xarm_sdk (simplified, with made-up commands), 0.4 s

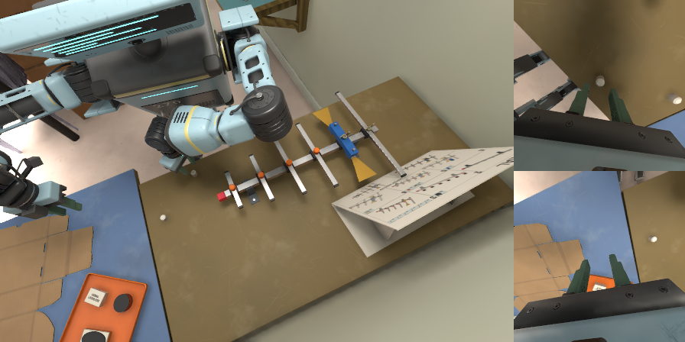R 436 -341 192, 0 0 -100, -9 100 0, 36. L 316 -31 66, 0 0 -100, 78 -62 0, 36. Base. Camera 723 198 779, -42 0 -91, 20 98 -9
right.set_servo_cartesian([436.3, -341.2, 192.3, 179.8, 0.1, -174.8])
right.set_gripper_position(278)
left.set_servo_cartesian([315.8, -31.4, 65.8, 179.9, -0.2, 51.6])
left.set_gripper_position(278)
base.move(0.0, 0.0, 0.0)

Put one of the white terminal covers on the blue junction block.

right.set_servo_cartesian([436.4, -341.0, 192.2, 179.9, 0.0, -174.7])
left.set_servo_cartesian([316.0, -31.3, 60.8, 179.9, -0.2, 51.6])
base.move(0.2, -0.1, 0.0)
